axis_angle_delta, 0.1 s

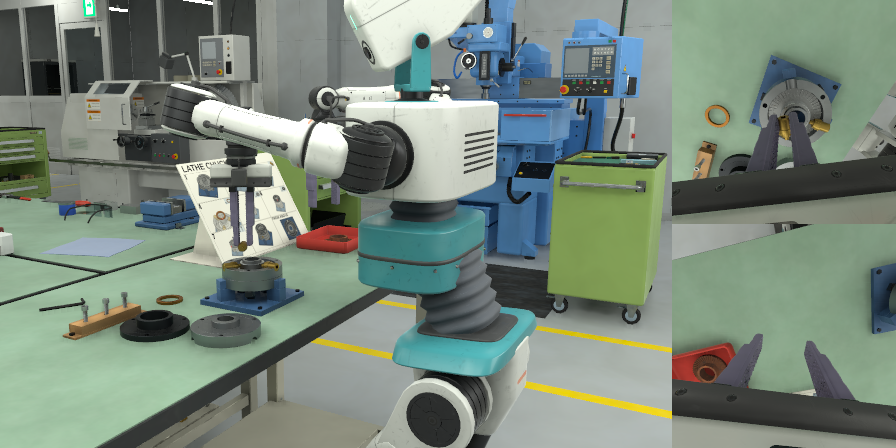R 424 -260 978, 0 0 -100, 35 94 0, 64. L 446 48 935, -3 4 -100, -86 -50 0, 17. Base. Camera -457 1191 1256, 49 -85 -20, -86 -50 0

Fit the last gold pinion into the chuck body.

right position: 0.0 0.0 0.0; gripper: 6.5
left position: 0.6 -4.3 -0.7; rotation: -0.82 -0.50 0.27 2.0; gripper: 0.0
base: 0.0 0.0 0.0
